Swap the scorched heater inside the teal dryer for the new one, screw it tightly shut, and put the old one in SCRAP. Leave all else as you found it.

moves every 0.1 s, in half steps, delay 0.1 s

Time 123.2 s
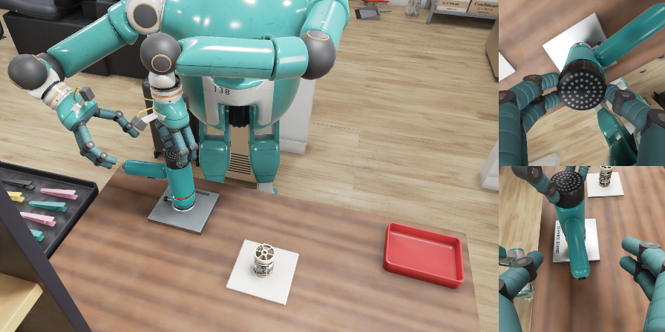C543 R429641418573564478471500404085t500448645i512551647m488551647e361637492 L461640413500600501427499568045t500532645i512470646m488471646e532592434

L502500496500396498500
L502500496500394498500
L502500496500394498500
L502500496500394498500
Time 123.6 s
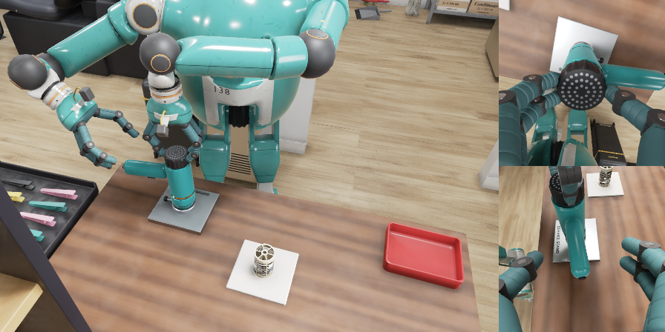C543 R429641418573564478471500404085t500448645i512551647m488551647e361637492 L461640413500600501401500487045t500532645i512470646m488471646e532592434

L504500496500394498500e500504500
L504500498500394498500
L504500498500396496500
L504500498500396496500
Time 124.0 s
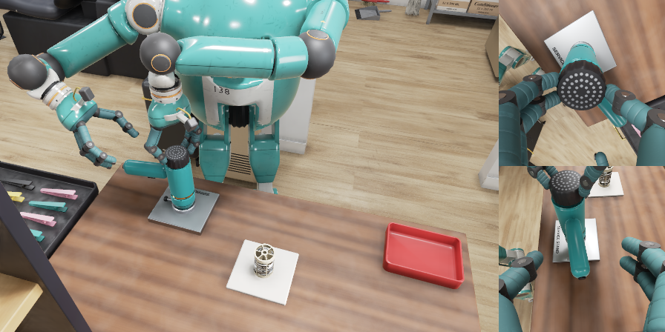C543 R429641418573564478471500404085t500448645i512551647m488551647e361637492 L460640413499600501433500426045t500532645i512470646m488471646e532592434

L504498498500396498500
L504498498502394498500
L504500500502394498500
L504500500502396498500
